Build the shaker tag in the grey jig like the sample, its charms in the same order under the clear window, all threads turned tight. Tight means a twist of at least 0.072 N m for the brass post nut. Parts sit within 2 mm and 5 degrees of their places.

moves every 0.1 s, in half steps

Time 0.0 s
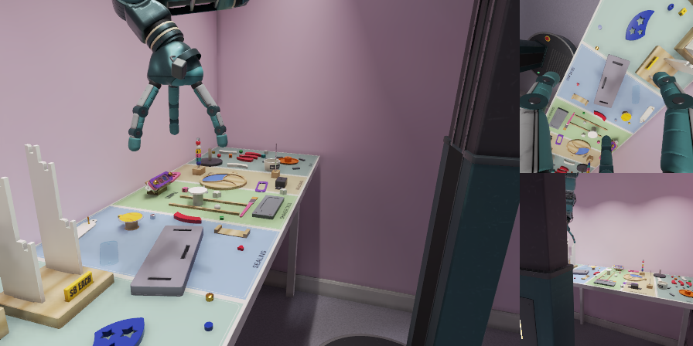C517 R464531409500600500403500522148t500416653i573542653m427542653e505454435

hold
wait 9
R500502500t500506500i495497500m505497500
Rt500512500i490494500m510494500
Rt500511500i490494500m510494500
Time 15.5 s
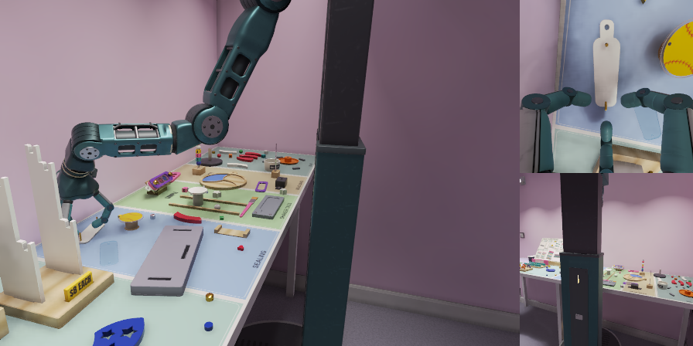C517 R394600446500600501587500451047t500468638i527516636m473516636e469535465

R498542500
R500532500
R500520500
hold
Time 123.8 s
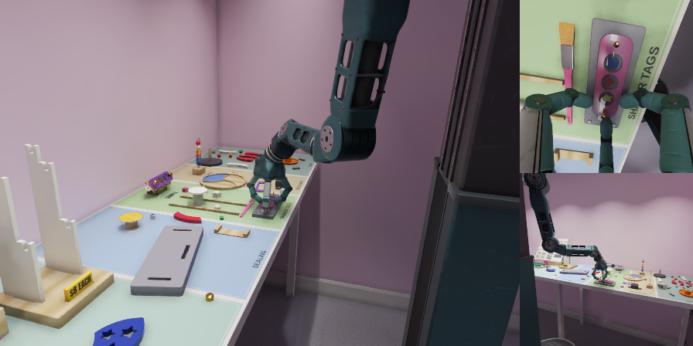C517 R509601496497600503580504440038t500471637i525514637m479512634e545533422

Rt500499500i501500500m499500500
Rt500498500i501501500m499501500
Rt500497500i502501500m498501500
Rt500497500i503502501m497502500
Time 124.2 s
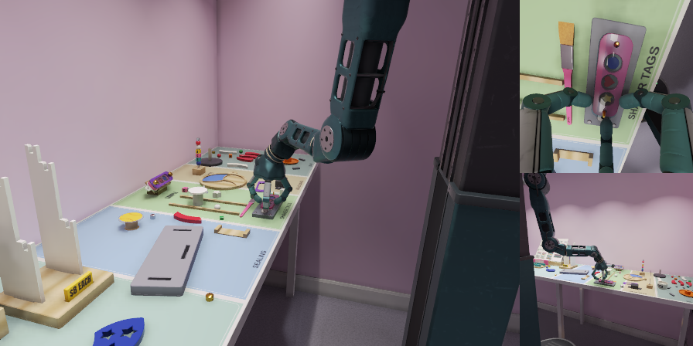C517 R509601496497600503580504440041t500468638i525515636m478513634e545533422

hold
Ri504502501
hold
Ri503502501
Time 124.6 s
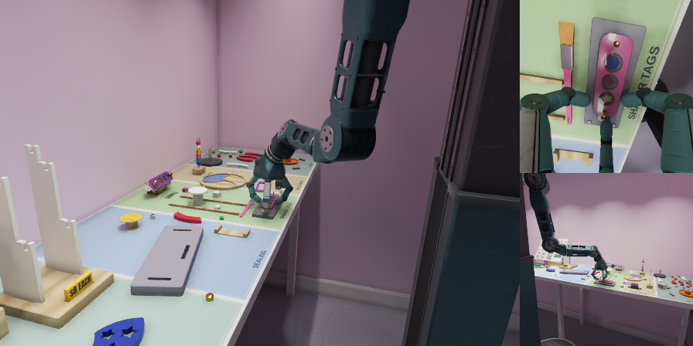C517 R509601496497600503580504440046t500467637i529517637m476514634e545533422

Rt500501499i499500500m498501501
R500496500
R500492500m498501502
R500486500t500501500
R500482500m499501501
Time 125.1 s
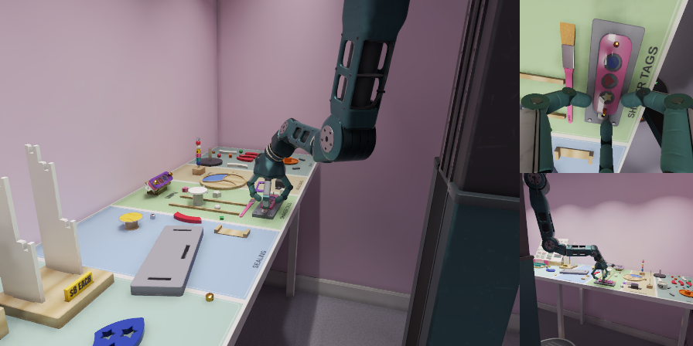C517 R509599496497600503580504440046t500468637i528516637m474515636e545533422

R500480500
R500480500
R500482500
R500488500
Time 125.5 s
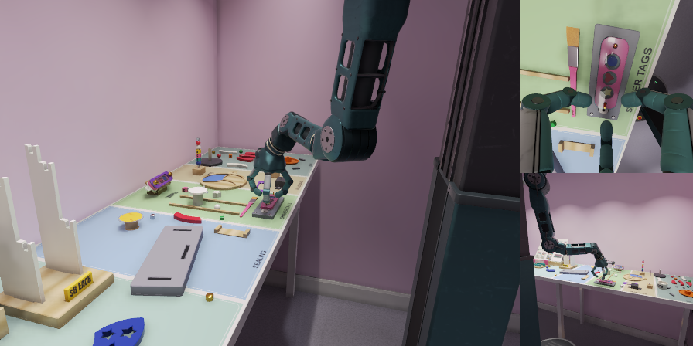C517 R509595497497600503580504440046t500468637i528516637m473515636e545533422

R500494500
hold
R500498500
hold
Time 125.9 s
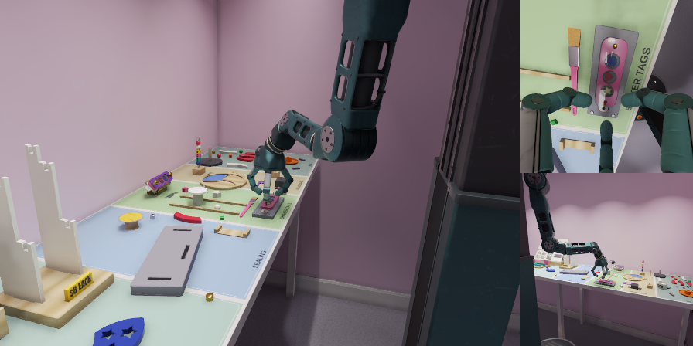C517 R509594497497600503580504440046t500468637i528516637m473515636e545533422

hold
hold
R497490516500504500500t500498501i502501502m497502502
R494478536498508500500
R490464561498512500500t500498501
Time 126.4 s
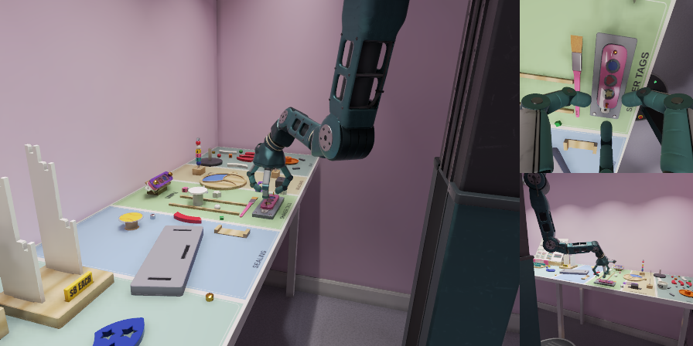C517 R509593499497600503579504438048t500467637i528516638m472516637e544533425

R487452581498518498500t500499501
R484442597498520498500
R481440601498522498500
R483438603498522498500
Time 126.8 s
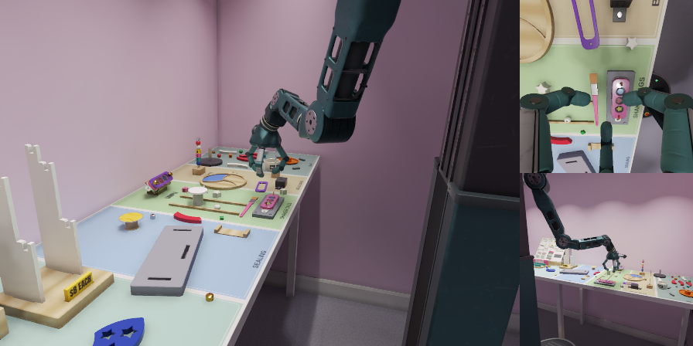C517 R506581519499600501568502427051t500466638i529517639m471517638e538527443

R484440599500522498500
R487446585500518498500
R488456569500514498500
R491468550500510500500
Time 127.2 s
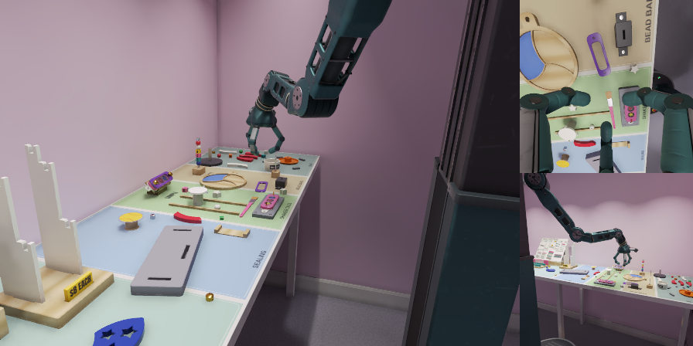C517 R503569538500600500558500418051t500466638i529517639m471517638e533516461

R494480532500508500500
R497490516
hold
hold
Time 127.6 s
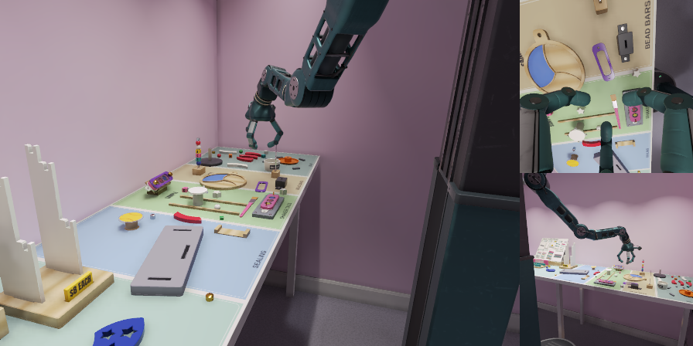C517 R502567543500600499555500416051t500466638i529517639m471517638e531512465

hold
R502504500
R502514500e500516498
R500528500e500532498
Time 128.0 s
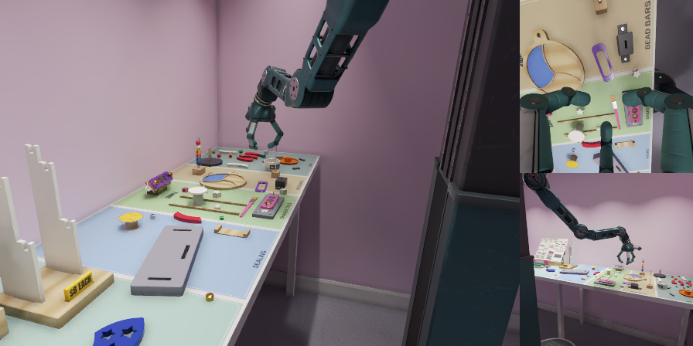C517 R503568543500600500555500416051t500466638i529517639m471517638e532513465

R500542500e500544498
R498552500e500546498
R500554500e500546498
R500550500e500544498
